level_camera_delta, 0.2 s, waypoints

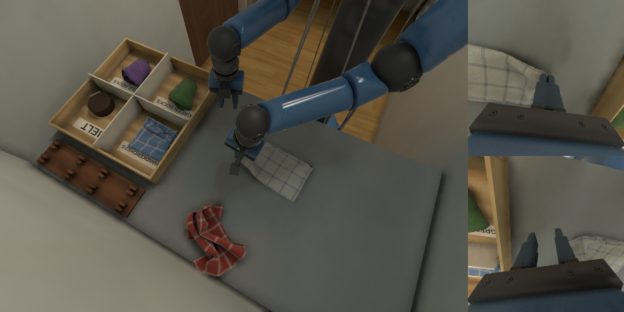R -45 632 440, -1 100 -5, 99 0 -13, 33. L -11 666 274, -14 99 8, -86 -16 49, 2. Base. Camera 731, -4 93 37, 100 4 0

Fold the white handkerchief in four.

R507504497500515500500 L493509502501503499498 B500500500
